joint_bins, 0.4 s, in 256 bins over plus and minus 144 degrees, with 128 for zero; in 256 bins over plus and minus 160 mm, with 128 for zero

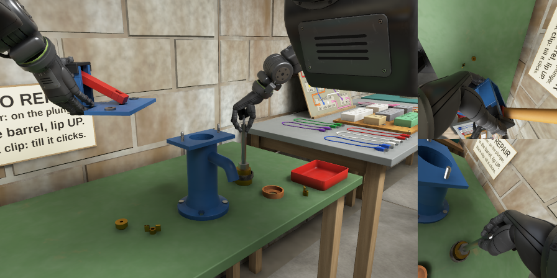R joints 89 43 -119 99 59 -30 40, 541 -138 180, -2 -1 -100, 80 59 -2, 7, tips 16 30 104, 19 48 104, 5 51 105, -9 36 47, -18 35 43. L joints 98 89 -108 109 119 -37 144, 516 333 349, 75 -66 -7, 12 3 99, 81, tips 13 10 103, 19 -95 102, 4 -94 105, -10 -96 100, -24 -82 89. Torso joints 800. Base. Camera -193 462 414, 81 -52 -27, -55 -84 -2

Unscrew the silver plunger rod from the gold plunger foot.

118 128 143 117 166 115 65 0 128 129 127 128 128 128 128 128 128 128 128 128 128 128 128 128 128 128 128 128 128 129 244 128 128 128 128 128 128 128 128 128 128 128 128 128 128 128 127 128 128 128
